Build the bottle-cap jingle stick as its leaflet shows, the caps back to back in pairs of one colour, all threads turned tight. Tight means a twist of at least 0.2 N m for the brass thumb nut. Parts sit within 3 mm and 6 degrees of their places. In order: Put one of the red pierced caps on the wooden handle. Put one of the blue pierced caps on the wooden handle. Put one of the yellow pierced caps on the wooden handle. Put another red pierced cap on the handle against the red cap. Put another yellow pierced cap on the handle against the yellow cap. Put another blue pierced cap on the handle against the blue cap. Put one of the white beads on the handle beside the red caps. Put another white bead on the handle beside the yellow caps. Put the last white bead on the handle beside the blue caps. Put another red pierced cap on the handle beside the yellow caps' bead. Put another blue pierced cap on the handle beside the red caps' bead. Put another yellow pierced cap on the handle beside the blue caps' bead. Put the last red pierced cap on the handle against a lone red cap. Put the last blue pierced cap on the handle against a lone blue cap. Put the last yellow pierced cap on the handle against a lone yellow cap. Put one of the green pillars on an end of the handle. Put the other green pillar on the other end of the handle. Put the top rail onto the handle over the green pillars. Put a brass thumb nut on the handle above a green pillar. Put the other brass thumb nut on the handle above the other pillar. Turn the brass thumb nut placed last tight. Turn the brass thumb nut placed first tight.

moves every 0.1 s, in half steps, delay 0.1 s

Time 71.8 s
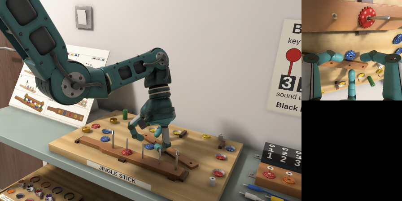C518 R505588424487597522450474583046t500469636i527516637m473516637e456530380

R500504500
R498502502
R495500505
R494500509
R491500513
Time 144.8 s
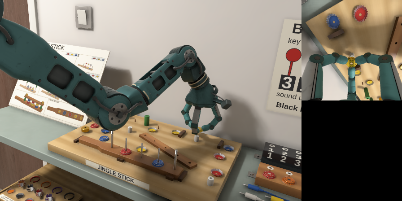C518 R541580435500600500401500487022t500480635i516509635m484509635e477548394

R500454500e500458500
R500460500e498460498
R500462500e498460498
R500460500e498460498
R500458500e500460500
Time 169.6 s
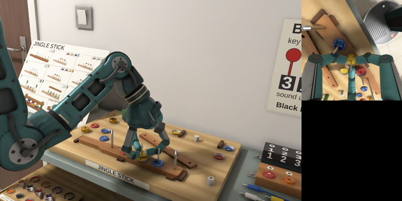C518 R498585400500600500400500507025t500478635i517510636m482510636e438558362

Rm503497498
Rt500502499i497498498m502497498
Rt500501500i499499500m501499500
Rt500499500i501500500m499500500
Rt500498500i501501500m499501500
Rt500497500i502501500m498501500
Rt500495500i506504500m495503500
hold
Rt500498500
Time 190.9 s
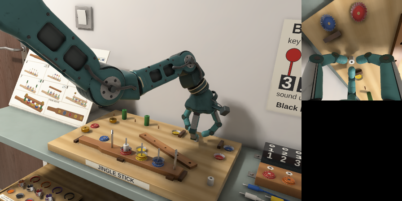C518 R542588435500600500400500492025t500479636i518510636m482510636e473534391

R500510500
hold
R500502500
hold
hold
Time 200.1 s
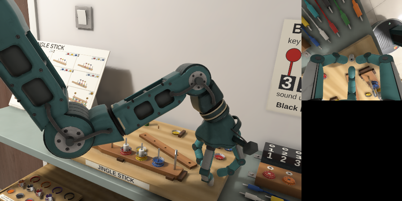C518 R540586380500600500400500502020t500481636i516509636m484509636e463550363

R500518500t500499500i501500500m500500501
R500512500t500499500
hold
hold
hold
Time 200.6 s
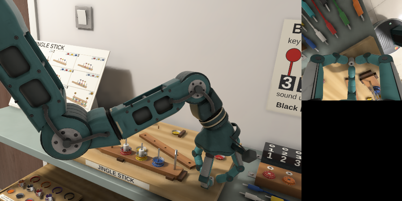C518 R541588379500600500400500502021t500481636i516510636m484509637e462551362

Rt500505500i496498500m505497500
hold
Rt500505500i496498500
Rt500504500i496498500m505497499
Rt500499500i496498500m501500499
Rt500500499i498499499m503498498
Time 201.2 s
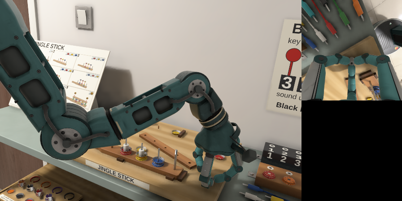C518 R541588379500600500400500502011t500486637i512507637m488507637e462551362

Rt500503497i495497496m506497495
Rt500506496i494496494m508495494
Rt500504497i495497496m506497496
R500498500
R500486502
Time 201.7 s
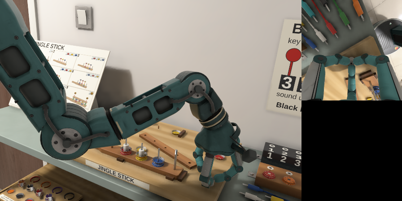C518 R541588379500600500400500502010t500486635i511507635m489506636e462551362

R500470502t500504498m506496496
R486450507
R466434518
R443432529i495497496m507496495
R423444539t500505497i494496495m508495494
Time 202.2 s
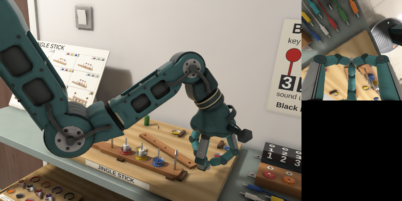C518 R534575383501600500400501502010t500486635i511507635m489506636e462551365

R411458545m508495494
R409464549m508495494
R413478546m508495494
R425496540
R445510528
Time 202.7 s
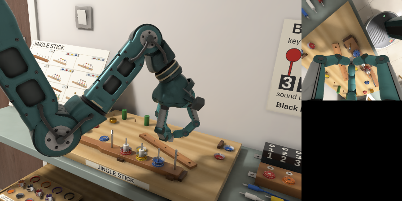C518 R512568395501600500400501502009t500486635i511507635m489506636e452554368

R473514513
R491514504
R498512502
R500508502
R500504502
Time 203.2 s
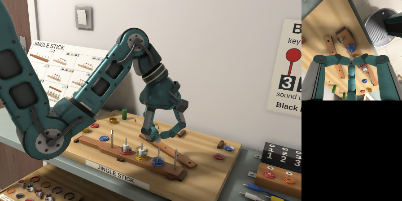C518 R508571397500600500400500502009t500486635i511507635m489506636e449555368

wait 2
Ri494496495m507494494
Ri494496495m507494494
Ri494496496m507494494
R500500500i494496496m507494494
Ri494496496m507494494
R503504495i494496496m507494494
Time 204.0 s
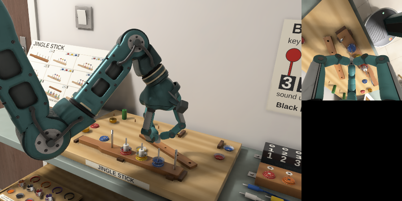C518 R508571397500600500400500502009t500486635i511507635m489506636e449555367

R507510485i494496496m507494494
R507512483i494495496m507494494
R504512491i494495495m507494493
R500512498i494495495m507494493
R500510500i494495495m507494494
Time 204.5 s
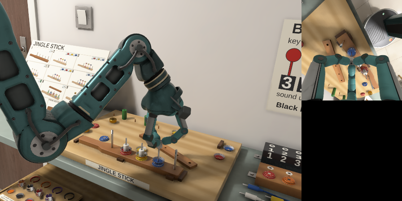C518 R509574394500600500400500502009t500486635i511507635m489506636e447555366

R500510502i494495495m507494494
R500514500i494495495m507494494
R498520500i494495495m507494494
R500524500i494495495m507493494
R500526500i494495495m507493494
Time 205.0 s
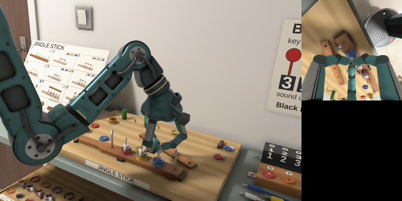C518 R509578394500600500400500502009t500486635i511507635m489506636e445556364

R500526500i494495495m507493494
R500522500i494495495m507493494
R500516500i494495495m507493494
Ri494495495m507493494
R500502500i494495495m507493494
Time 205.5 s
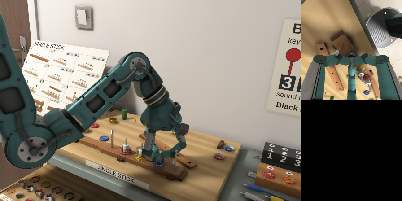C518 R509583394500600500400500502009t500486635i511507635m489506636e443557363

R500500500i494495495m507493494
Ri494495495m507493494
Ri494495495m507493494
Rt500503499i497497498m504496497
Rt500499500i499500500m501500500
R500498500i501500500m499500500
Rt500498500i502501500m498501500
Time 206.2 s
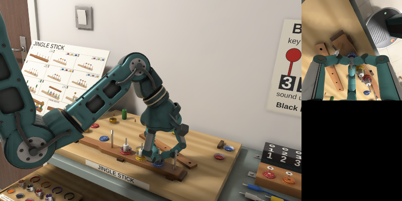C518 R509583394500600500400500502011t500485636i512507636m489507637e443557363

Rt500498499i502501499m498501499
Rt500497500i503502500m497501500
Rt500492500i507504500m492505500
Rt500490501i509505501m490506500
hold
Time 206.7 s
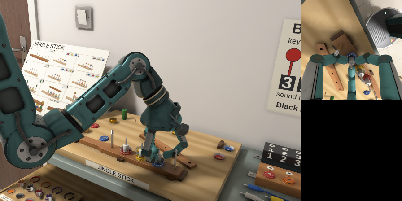C518 R509583394500600500400500502026t500477636i518510636m482511636e443557363

Rm495503500
Ri502501500
Ri501501500
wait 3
R500498500
R498488500
R498472502
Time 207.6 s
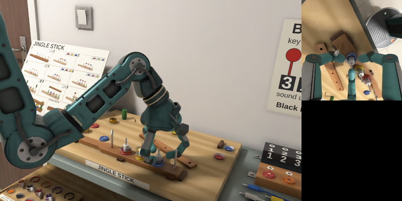C518 R509583394500600500400500502037t500473636i523513636m477513636e443557363

R487462516500494500500
R468460538500484500500
R447468559500474500500
R437484571500468500500
R432498576500466502500
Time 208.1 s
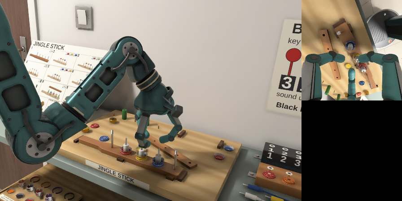C518 R501574403500600500401500489037t500473636i523513636m477513636e443556367

R432504576500464502500
R432504576500464500500
R432504576500464500500
R431504578502464502500
R434504576502466502500
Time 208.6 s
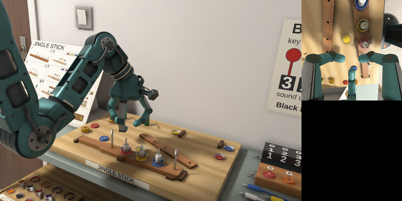C518 R483575424501600499410500457037t500473636i523513636m477513636e439556372

R434504576502466500500
R434504576502464500500
R432506574502464502500
R432512574500466502500
R442522564500468500500
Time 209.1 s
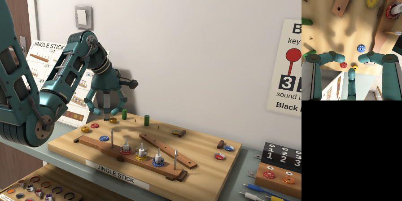C518 R465576444500600499428500431037t500473636i523513636m477513636e435554380

R458536549502472500500
R474540529502480500500
R487534512502488502500
R498522502502494502500
hold
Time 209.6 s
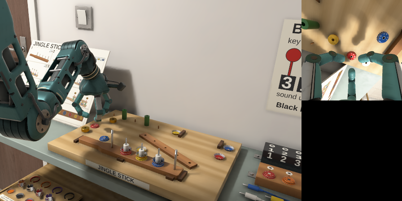C518 R457585453500600499443499418037t500473636i523513636m477513636e434554380

R502502500
hold
R500500500
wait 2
R498510500500498498500
R498520500
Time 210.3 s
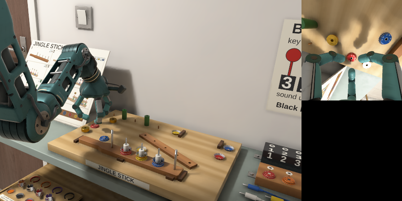C518 R457586453500600500443500418037t500473636i523513636m477513636e434554379

R498524500
R498522500
R500516500
R500512500
hold
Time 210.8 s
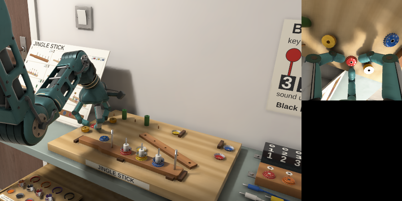C518 R457591453500600500444500417037t500473636i523513636m477513636e433555378

hold
hold
Rt500506500i496498500m504498500
hold
Ri496498500m504498500
Rt500503500i496498500m504498500
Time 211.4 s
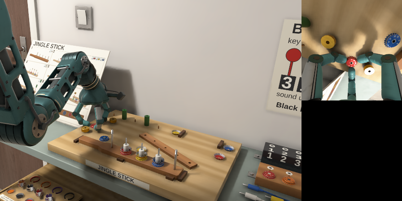C518 R457591453500600500444500417028t500478636i520511636m480512636e433555377

Rt500503500i496498500m504498500
Ri496498500m504498500
Rt500500499i497498498m503499498
Rt500503497i493496495m507496495
Rt500507494i488493491m511493491
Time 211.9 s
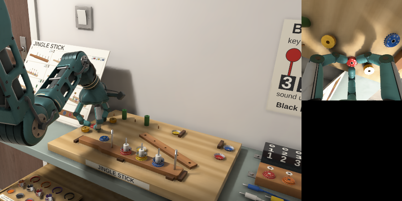C518 R457591453500600500444500417024t500479636i518510636m482510636e433555378

Rt500508495
hold
Rm510494494
hold
R500504500
R500502500
hold
R500500500
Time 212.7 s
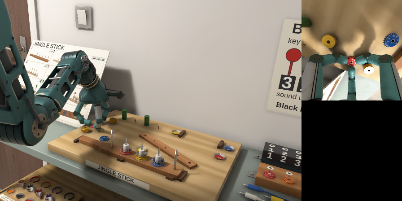C518 R457590453500600500444500417021t500480635i516509635m483510635e433555378

R500498500
R500494500t500508496i490494494m510493494
R500488500
R499482496
R494476489
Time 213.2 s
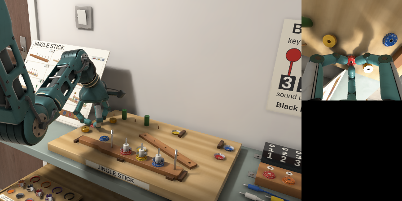C518 R457589453500600500444500417020t500481636i515509635m484509635e433555378

R490480480
R487488473
R484496470
R484500470
R485504473
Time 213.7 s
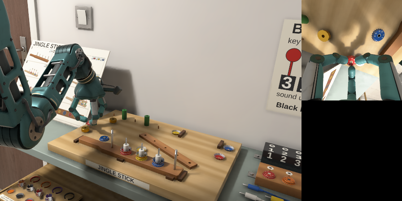C518 R453585447501600500444500417020t500481636i515509635m484509636e431556373

R489508475
R491510482
R497508493i490493493m510493493
R500506500i490493493m510493493
R500504500i490493493m510493493
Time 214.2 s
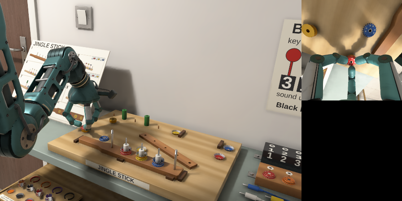C518 R451587442500600500444500417020t500481636i515509636m484509636e430557369

R500504500i490493493m510493493
Ri490493493m510492493
Ri490493493m510492493
Ri490493493m510492493
Ri490493493m510492492
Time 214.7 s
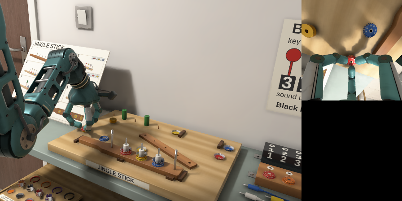C518 R451588442500600500444500417020t500481636i515509636m484509636e430557369

Rt500504498i495496497m505496497
Rt500499500i499500500m501500500
Ri501500500m499500500
Rt500498500i502501500m498501500
Rt500497500i503502500m497502500
Rt500494500i506504500m494503500
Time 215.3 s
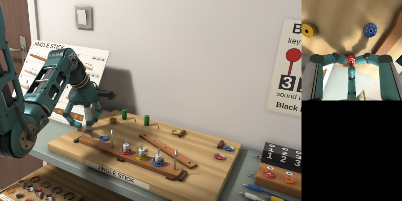C518 R451588442500600500444500417022t500480636i516509636m483510636e430557369

Rt500494500i506504500m494503500
hold
Rt500498501
hold
R500502500
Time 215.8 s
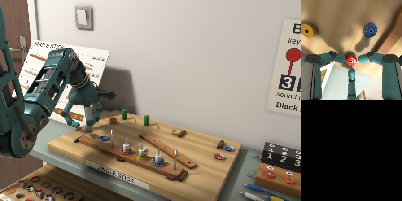C518 R451588442500600500444500417036t500473637i523513636m477513636e430557369

R500508500
R500512500
R500510500
R500506500
R500504500
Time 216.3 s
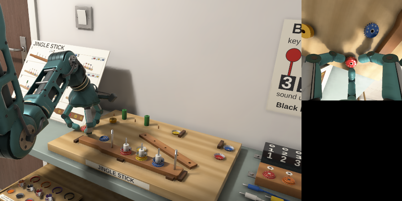C518 R451590442500600500444500417037t500473637i523513636m477513636e430557368

hold
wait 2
Rt500507500i496498501m504498501
hold
Ri496498500m504498500
Rt500504500i495497500m505497500
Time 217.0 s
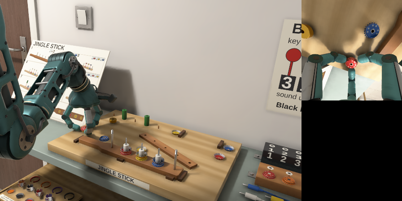C518 R451590442500600500444500417029t500479637i520512637m480512637e430557368

Rt500499499i498499499m502499499
Rt500502497i495497496m505497496
Rt500504496i492495494m508495494
Rt500506496
Rt500506497i492495496m507496496
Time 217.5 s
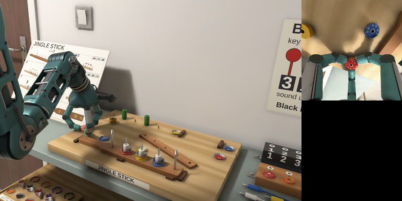C518 R451590442500600500444500417023t500479636i517510635m483510635e430557368

R500496500i494496497m506496497
R500492500i494496497
R500486500
R500482500
R500480500
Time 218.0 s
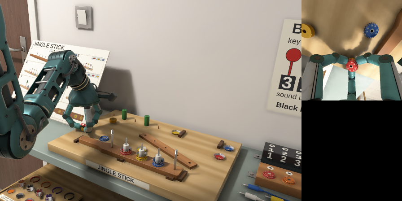C518 R451588442500600500444500417022t500480635i516509635m483510635e430557369

R500482500
hold
hold
hold
Ri494495497m506495497
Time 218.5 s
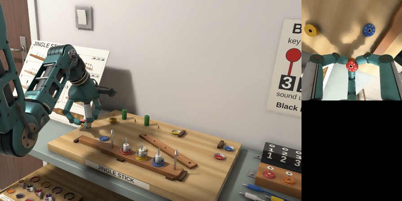C518 R451585442500600500444500417022t500481635i516509635m483510635e431557370

Ri495495497m506495497
Ri495495496m506495496
Ri495495496m506495496
Ri495495496m505495496
Ri495495496m505495496
Ri495495496m505495496
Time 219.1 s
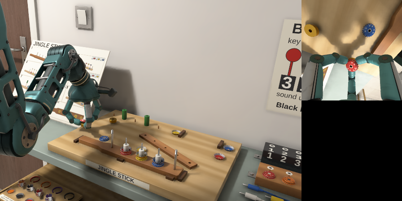C518 R451585442500600500444500417022t500481635i516509636m483510636e431557370

Ri495495496m505495496
Ri495495496m505494496
Rt500504498i495495496m505494496
Ri495494496m505494496
Ri495494496m505494496
Ri495494496m505494496
Ri495494496m505494496
Ri495494496m505494496
Ri495494496m505494496
Ri495494496m505494496
Ri495494496m505494496
Ri495494496m505494496
Ri495494496m505494496
Ri495494496m505494496
Ri495494496m505494496
R500502500i495494496m505494496
R500510500i496494496m505494496
R500516500t500505498i496494496m505494496
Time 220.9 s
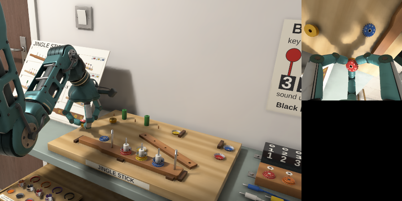C518 R451586443500600500444500417022t500481635i516509636m483510636e430557369

R500518500i496494496m505493495
R500516500i496494496m505493495
R500512500i496494496m505493496
R500508500i496494496m505493496
Ri496494496m505493496
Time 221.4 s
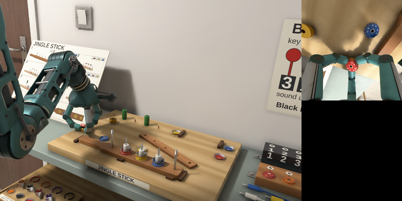C518 R451590443500600500444500417021t500481635i516509635m483510636e430557368

R500502500i496494496m505493496
Ri496494496m505493496
Ri496494496m505493495
Ri496494496m505493495
Ri496494496m505493495
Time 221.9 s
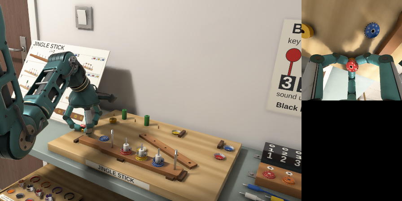C518 R451590443500600500444500417021t500481635i516509635m483510635e430557368

Rt500503499i498496498m503496498
Rt500501500i500499500m500499500
Rt500499500i501500500m499500500
Rt500498500i501501500m499501500
Rt500497500i502501500m498501500
Rt500497500i502501500m498501500
